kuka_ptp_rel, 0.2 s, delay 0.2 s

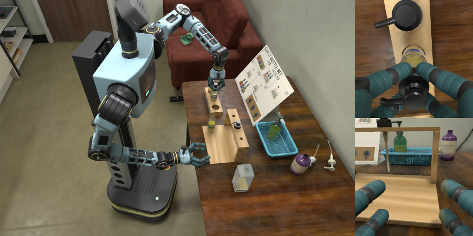R joints -29 5 -19 93 -18 25 101, 398 -55 57, 90 44 -4, 44 -90 0, 58, tips 19 -37 131, 19 37 131, -19 37 131, -19 -37 131. L joints 95 82 -117 115 -99 68 47, 384 362 136, 1 -2 -100, 98 21 0, 4, tips 19 10 130, 19 -10 130, -19 -12 131, -19 12 131. Torso joints 710. Base. Camera 426 -781 1132, -15 64 -75, 97 23 0

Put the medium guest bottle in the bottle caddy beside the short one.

R: GRIP(58.4)
L: PTP_REL {A1 -0.14, A2 -0.24, A3 -0.15, A4 -0.36, A5 0.21, A6 -0.23, A7 -0.16}
L: GRIP(0.0)
